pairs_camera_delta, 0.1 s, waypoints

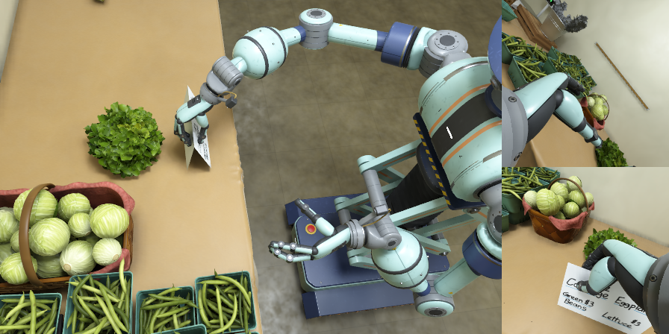R -162 -75 1078, -2 73 69, -98 11 -14, 16, tips 16 29 124, 22 58 126, 4 60 125, -13 61 122. L 81 126 848, -86 -45 22, 50 -74 45, 96, tips 15 12 123, 21 -106 124, 4 -106 125, -13 -107 122. Camera 1051, 5 -48 -88

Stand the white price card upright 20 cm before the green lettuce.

R: position x=-1 y=-1 z=+2 rotation rx=+0.1 ry=+0.1 rz=-0.1 grip=-14 thumb thumb_x=+0 thumb_y=+8 thumb_z=-2 index index_x=+0 index_y=-6 index_z=-2 middle middle_x=+0 middle_y=-2 middle_z=-1 ring ring_x=+0 ring_y=-1 ring_z=-1 | L: position x=+0 y=+0 z=+0 rotation rx=+0.0 ry=-0.1 rz=+0.0
